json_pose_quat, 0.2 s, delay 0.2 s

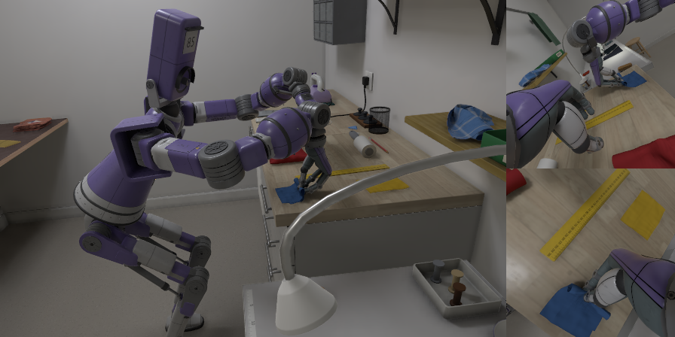R 530 -271 891, -58 -8 -81, 80 12 -59, 0, tips 14 42 124, 22 51 126, 2 47 126, -12 47 122. L 595 -54 982, 5 -23 -97, -21 95 -24, 42, tips 15 -18 124, 21 -75 125, 4 -75 125, -12 -76 121. Base. Camera 367 -1184 1368, 2 91 -40, 100 -6 -8
{"right": {"position": [0.530, -0.271, 0.891], "rotation": [0.204, -0.623, -0.718, 0.232], "gripper": 0.000, "thumb": [0.014, 0.042, 0.124], "index": [0.022, 0.051, 0.126], "middle": [0.002, 0.047, 0.126], "ring": [-0.012, 0.047, 0.122]}, "left": {"position": [0.595, -0.054, 0.982], "rotation": [0.015, -0.109, 0.987, -0.119], "gripper": 0.042, "thumb": [0.015, -0.018, 0.124], "index": [0.021, -0.075, 0.125], "middle": [0.004, -0.075, 0.125], "ring": [-0.012, -0.076, 0.121]}, "base": [0.000, 0.000, 0.000]}

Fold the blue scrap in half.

{"right": {"position": [0.568, -0.270, 0.891], "rotation": [0.202, -0.624, -0.719, 0.232], "thumb": [0.019, 0.076, 0.107], "index": [0.018, 0.029, 0.115], "middle": [0.005, 0.037, 0.120]}, "left": {"gripper": 0.043, "index": [0.021, -0.076, 0.125]}}
